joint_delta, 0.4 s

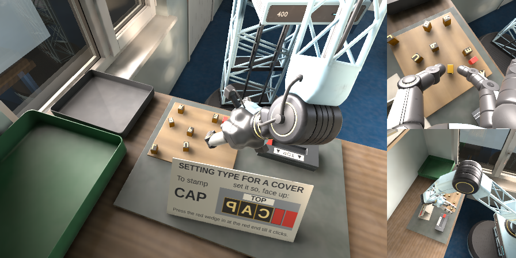R joints 16 47 -1 100 -32 63 -122, 572 -298 75, -51 -35 -79, -59 81 3, 24, tips 0 -25 176, 30 122 160, 0 22 178, -30 125 157. Torso joints 507. Camera 928 -389 568, -59 3 -81, 3 100 1

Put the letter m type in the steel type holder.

R499527498494496482511501t500500500i500504496m500500500r500500500
